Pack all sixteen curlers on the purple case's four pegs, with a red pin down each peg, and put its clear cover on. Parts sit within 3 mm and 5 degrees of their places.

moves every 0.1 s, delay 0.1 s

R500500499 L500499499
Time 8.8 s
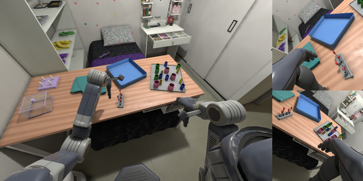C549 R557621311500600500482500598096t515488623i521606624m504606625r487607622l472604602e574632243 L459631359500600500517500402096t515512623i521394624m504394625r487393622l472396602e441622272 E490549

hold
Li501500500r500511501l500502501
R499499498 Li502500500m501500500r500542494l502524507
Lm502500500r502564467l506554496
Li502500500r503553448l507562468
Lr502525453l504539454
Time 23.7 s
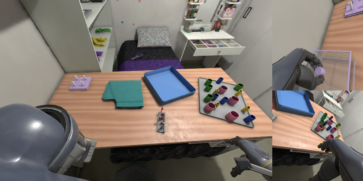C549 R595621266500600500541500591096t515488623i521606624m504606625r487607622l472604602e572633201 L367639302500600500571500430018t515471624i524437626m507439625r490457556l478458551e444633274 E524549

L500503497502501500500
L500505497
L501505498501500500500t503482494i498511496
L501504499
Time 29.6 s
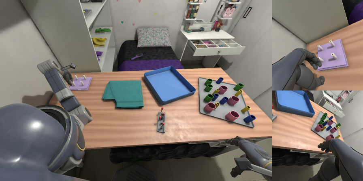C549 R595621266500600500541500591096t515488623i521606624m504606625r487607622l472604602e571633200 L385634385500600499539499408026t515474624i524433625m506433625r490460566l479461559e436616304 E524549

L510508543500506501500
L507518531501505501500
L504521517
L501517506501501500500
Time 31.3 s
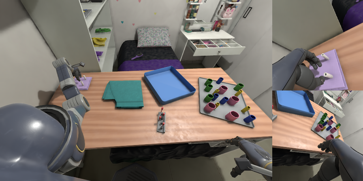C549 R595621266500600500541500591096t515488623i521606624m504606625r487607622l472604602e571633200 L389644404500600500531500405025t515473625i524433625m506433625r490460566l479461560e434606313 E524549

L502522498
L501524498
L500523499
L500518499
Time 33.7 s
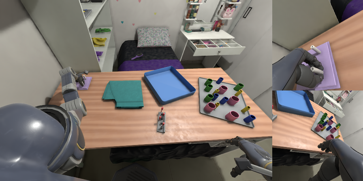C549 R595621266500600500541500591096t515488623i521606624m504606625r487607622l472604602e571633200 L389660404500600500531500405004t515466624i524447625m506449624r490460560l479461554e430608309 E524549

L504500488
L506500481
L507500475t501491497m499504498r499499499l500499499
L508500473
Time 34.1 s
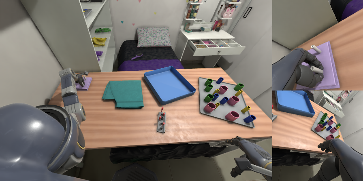C549 R595621266500600500541500591096t515488623i521606624m504606625r487607622l472604602e572633200 L390660400500600500531500405003t515465624i525445626m507448625r490459557l479460552e430612304 E524549

L508500473
L507500473t502492498r500499499l500499499
L507500474499499500500i497510497m500506498
L508500475499498500500
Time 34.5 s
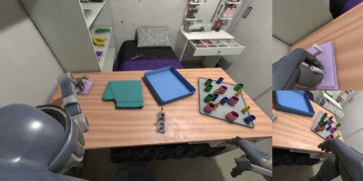C549 R595621266500600500541500591096t515488623i521606624m504606625r487607622l472604602e572633200 L393660389500600500531500405002t515464624i525445626m506448624r490458556l478459552e434621295 E524549

L509500475
L509500474500498499500
L508500474
L508500474499498500500
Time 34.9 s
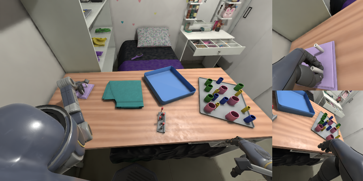C549 R595621266500600500541500591096t515488623i521606624m504606625r487607622l472604602e572633200 L397660379500600500534500406002t515464624i524446626m506450624r490458556l478458551e439627287 E524549

L508500475499498500500
L509500476500498500500
L509500476500498500500
L510500475499497500500
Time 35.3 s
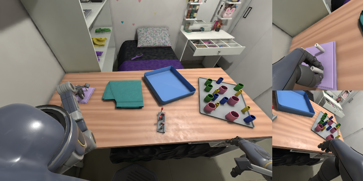C549 R595621266500600500541500591096t515488623i521606624m504606625r487607622l472604602e572633200 L401660369500600501536501407002t514464624i524446626m506450624r490458556l478458551e444631279 E524549

L510500475499497500500t503491497m500503498r500499500
L510501476500498500500
L510501476500498500500
L510500475499497500500
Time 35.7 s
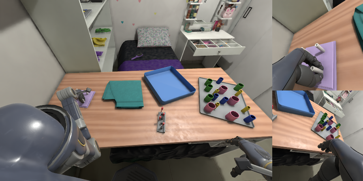C549 R595621266500600500541500591096t515488623i521606624m504606625r487607622l472604602e572633200 L405660359500600501540501408001t514464624i524445626m506450624r490457556l478458551e450634271 E524549

L510500475499497499500
L510501476499497499500
L511501477500497500500
L512500476500496500500
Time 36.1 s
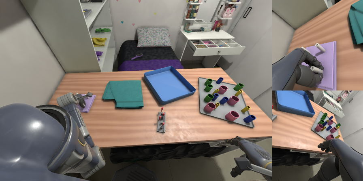C549 R595621266500600500541500591096t515488623i521606624m504606625r487607622l472604602e572633200 L409660349500600500544500410002t514464624i524445626m506449624r490457556l478458551e456636263 E524549

L512500476499496500500t504492498
L512501477499496500500
L512501478499496500500
L512501477499495500500
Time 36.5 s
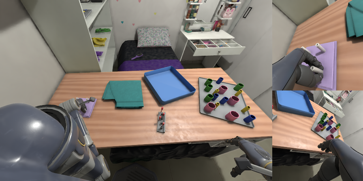C549 R595621266500600500541500591096t515488623i521606624m504606625r487607622l472604602e572633201 L414660339500600500549501413002t515464624i524445626m506449624r490457556l478458551e463636254 E524549

L513501477500495500500
L514501478500495499500
L514501478499494499500e518493480
L514500478499493500500e519492480
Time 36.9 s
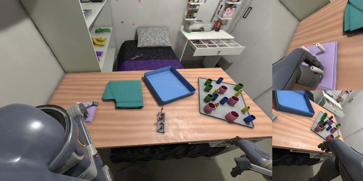C549 R595621266500600500541500591096t515488623i521606624m504606625r487607622l472604602e572633201 L419660330500600501555501417002t515464624i524445626m506449624r490457556l478458551e470634244 E524549

L515501479500492500500
L515501480500490500500
L516501480499489500500
L517501481499487500500t505492498i497511496
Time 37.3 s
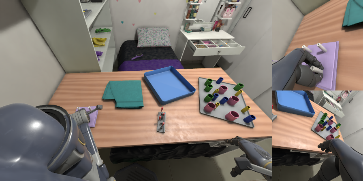C549 R595621266500600500541500591096t515488623i521606624m504606625r487607622l472604602e571633201 L426660322500600500565501424002t515464624i524445626m506449624r490457556l478458551e477630235 E524549

L518501482500485499500t502489497i498509497m499505498e518487483
L518501484500484499500e519487487
L518501485500482500500e515489490
L517501488500481500500
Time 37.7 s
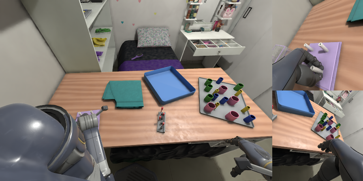C549 R595621266500600500541500591096t515488623i521606624m504606625r487607622l472604602e571633201 L433660314500600500580500440000t513462624i525445626m506448625r490457556l478458551e485624227 E524549

L516501489500481500500
L515501491499482499500
L514501492499484499500
L510501495500488500500
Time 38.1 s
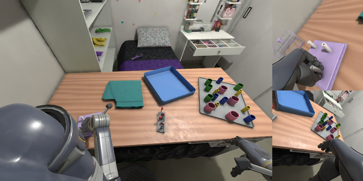C549 R595621266500600500541500591096t515488623i521606624m504606625r487607622l472604602e572633201 L440660310500600500593500464000t512462624i526446626m505448625r490457556l478458551e488622226 E524549

L506501497500492500500
L503501498500496499500
hold
hold
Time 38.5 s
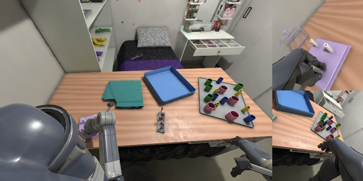C549 R595621266500600500541500591096t515488623i521606624m504606625r487607622l472604602e572633201 L443660308500600500597500477000t511461624i526446626m505448625r490457556l478458551e489622226 E524549

L500501500500500500500
hold
hold
hold
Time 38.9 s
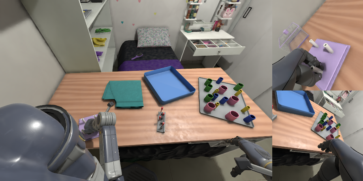C549 R595621266500600500541500591096t515488623i521606624m504606625r487607622l472604602e571633201 L443660308500600500597500477000t511462624i526446626m505448625r490457556l478458551e489622226 E524549

B502496500
B507487499
B513476497
Lt504491497i496510497m500507497 B519465496
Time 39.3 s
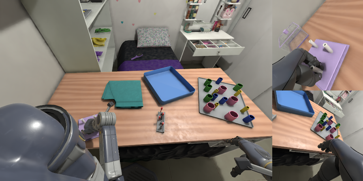C549 R596620266501600500541499591096t515488623i521606624m504606625r487607622l472604602e573633201 L443660308500600500597500477000t512461624i526446626m505448625r490457556l478458551e491622227 E524549

B524456495
B527450495
B529446495
Lt503489496m501504498 B530444495
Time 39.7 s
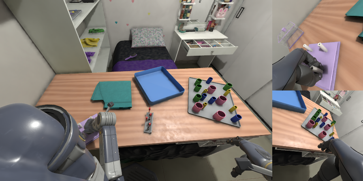C549 R596621266500600500541500591096t515488623i521606624m504606625r487607622l472604602e572633201 L443660308500600500597500477000t513462624i525445627m505450625r490457556l478458551e490621226 E524549

B530444494
B529447494
Lt501490497 B527452495
B523458496
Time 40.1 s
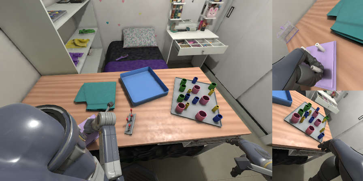C549 R595621266500600500541500591096t515488623i521606624m504606625r487607622l472604602e571633201 L443660308499600500597501477000t514462624i525444627m506450625r490457556l478458551e489622226 E524549

B518466496
B513476497
B507487499
Lt500490496i497511496m500502499
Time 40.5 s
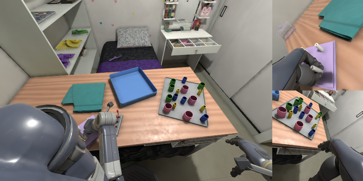C549 R594621266500600500541500591096t515488623i521606624m504606625r487607622l472604602e570633201 L442660308499600500597501477000t514462624i525444627m506451624r490457556l478458551e488622226 E524549

hold
hold
Lt500488496m499500500
hold
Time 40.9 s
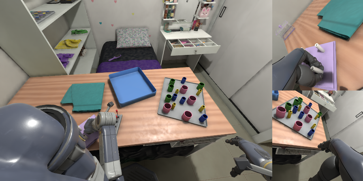C549 R595621266500600500541500591096t515488623i521606624m504606625r487607622l472604602e572633201 L443660308500600500597500477000t514464624i525446627m506452624r490457556l478458551e490622226 E524549

hold
hold
hold
L499500500t500491497i498508497
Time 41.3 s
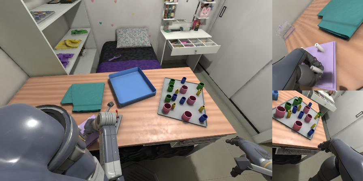C549 R595621266500600500541500591096t515488623i521606624m504606625r487607622l472604602e571633201 L443660308500600500597500477000t513463624i525446627m505451624r490457556l478458551e489622226 E524549

Lt500496499i499503499
L499500500t500501500i500499500m500499500
Lt500502500i500498500m500498500
Lt500503500i500496500m500496500
Lt500504500i500496500m500495500
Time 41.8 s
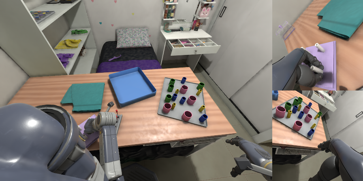C549 R595621266500600500541500591096t515488623i521606624m504606625r487607622l472604602e571633201 L443660308500600500597500477002t513464624i526444627m505450624r490457556l478458551e489622226 E524549

Lt501511500i499488499m500483501r500501502l500500502
Lt501511500i499485498m500482500r500502506l501502505
Lt501507500i499485498m501480500r500501504l500502503
Li498495499m501493500r500501503l501502505
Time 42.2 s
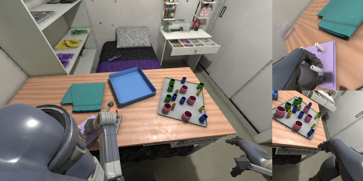C549 R595621266500600500541500591096t515488623i521606624m504606625r487607622l472604602e571633201 L443660308500600500597500477023t514473624i525434626m505436625r490458558l478459553e489622226 E524549

Li499502501m501499501r500502504l500500503
Li499504501m500503501
Li500503500l500500502
Lr500500502
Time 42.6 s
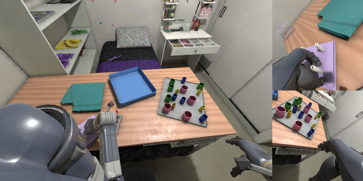C549 R595621266500600500541500591096t515488623i521606624m504606625r487607622l472604602e572633201 L443660308500600500597500477031t514475624i524430626m506430625r490460564l478460557e489622226 E524549

Lm500501500
Lr500499501
Lr500499501l501501501
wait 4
L498501500
hold
hold
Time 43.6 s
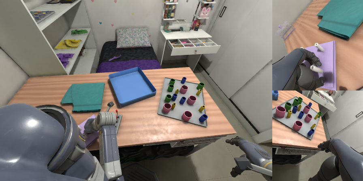C549 R595621266500600500541500591096t515488623i521606624m504606625r487607622l472604602e571633201 L443660308500600500597500477029t514475624i524431625m506431625r490460566l479461560e489622226 E524549

hold
L499496499
L499490499
L499481500
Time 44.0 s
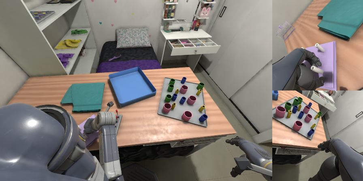C549 R595621266500600500541500591096t515488623i521606624m504606625r487607622l472604602e572633201 L443659308500600500597500477029t514475624i524431625m506431625r490460566l479461560e489622227 E524549

L499474500
L499471499
L499472499
L499479499
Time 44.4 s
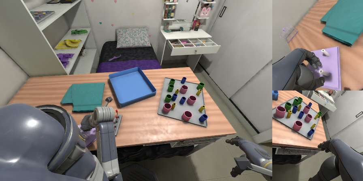C549 R595621266500600500541500591096t515488623i521606624m504606625r487607622l472604602e571633201 L443648308500600500597500477029t514475624i524431625m506431625r490460566l479461560e486625230 E524549

L499487499
L500494499
hold
hold
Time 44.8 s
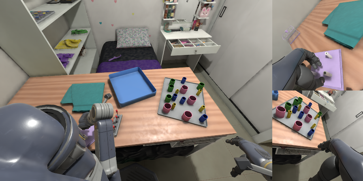C549 R595621266500600500541500591096t515488623i521606624m504606625r487607622l472604602e572633201 L443643308500600500597500477029t514475624i524431625m506431625r490460566l479461560e483627233 E524549

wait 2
Ri501500500r500492501l500499501
Ri502500500m501500500r500462496l502480507
Rm502500500r502437471l505448498
Ri502500500m502500500r502445450l507437472
Rr502472451l505457452
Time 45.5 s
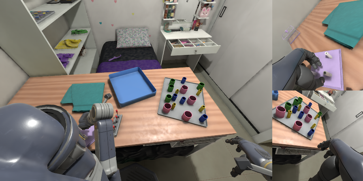C549 R595621266500600500541500591096t515488623i523605624m505606625r487568617l474582609e572633201 L443643308500600500597500477029t514475624i524431625m506431625r490460566l479461560e483627233 E524549

Rr501494471l503484462
Rl500501482
Rr500501497l500501495
Rr500500498l500501497 B500499504
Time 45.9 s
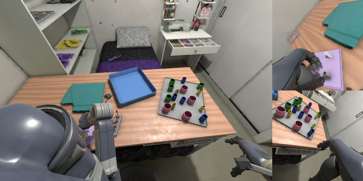C549 R595621266500600500541500591096t515488623i524605624m506606625r490540568l479538563e572633201 L443643308500600500597500477029t514475624i524431625m506431625r490460566l479461560e483627233 E524549

B501497514
B502495529
Rl501500499 B503492544
B503490556
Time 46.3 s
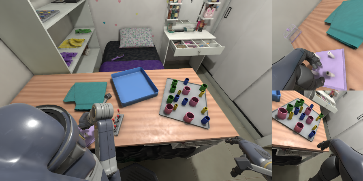C549 R595621266500600500541500591096t515488623i524605624m506606625r490540566l478539560e572633201 L443643308500600500597500477029t514475624i524431625m506431625r490460566l479461560e483627233 E524549

B504488565
B504487569
B504487570
B504488567
